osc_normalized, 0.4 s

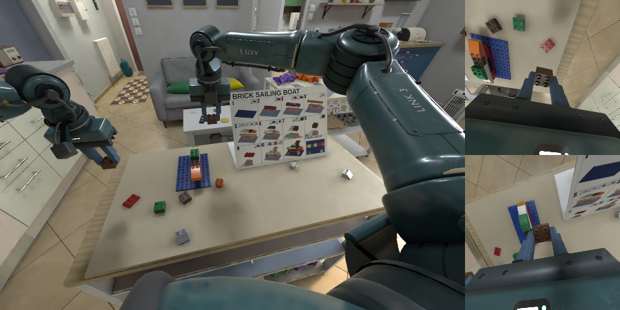R 593 -165 248, 21 -4 -98, -24 -97 -1, 30. L 551 146 203, 20 -6 -98, 24 97 -1, 30. Base. Head -23 40. Camera 107 -33 504, 70 -30 -64, -39 -92 0

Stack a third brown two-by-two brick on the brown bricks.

[-0.102, 0.262, -0.325, -0.001, 0.000, 0.015, 1.00, 0.000, 0.000, 0.000, 0.000, 0.000, 0.000, 1.00, 0.000, 0.000, 0.000, 0.000, 0.000]
